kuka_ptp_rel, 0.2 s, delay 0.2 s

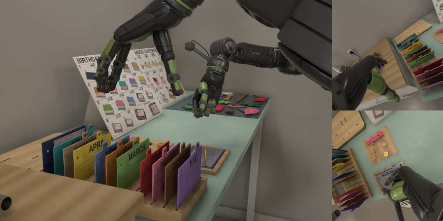R joints 75 67 -70 114 -80 69 -68, 436 -168 108, -11 89 -45, 45 -36 -82, 0, tips 15 36 124, 16 58 125, 7 44 71, -10 40 65, -21 40 58. L joints 113 60 -83 116 82 -88 56, 457 239 240, 0 0 -100, -100 0 0, 96, tips 15 12 123, 21 -106 124, 4 -106 125, -13 -107 122, -28 -104 102. Torso joints 334. Base. Camera 261 763 331, 27 -93 -23, -96 -29 2

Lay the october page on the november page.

R: PTP_REL {A1 -3.72, A2 0.35, A3 -0.66, A4 6.48, A5 -14.50, A6 -9.30, A7 4.19}
R: GRIP(0.8)
R: SET_middle({middle_x 0.0, middle_y -0.1, middle_z 1.5})
